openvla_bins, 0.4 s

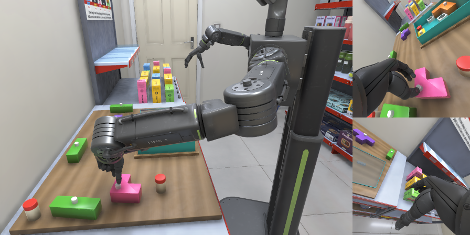R 106 -296 1292, 2 92 40, -96 -9 26, 81, tips 13 -10 103, 18 89 104, 3 90 105, -11 90 102, -24 88 86. L -164 164 625, 2 92 40, 40 36 -84, 24, tips 12 -21 104, 20 -58 105, 5 -57 105, -8 -34 55, -18 -33 50. Base. Camera 490, -2 -92 -40

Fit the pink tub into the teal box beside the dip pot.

128 128 128 128 128 128 255 128 128 128 128 128 128 128 128 128 128 128 128 128 128 128 128 128 128 128 128 128 75 128 128 128 128 128 128 128 128 128 128 128 128 128 128 128 128 128 128
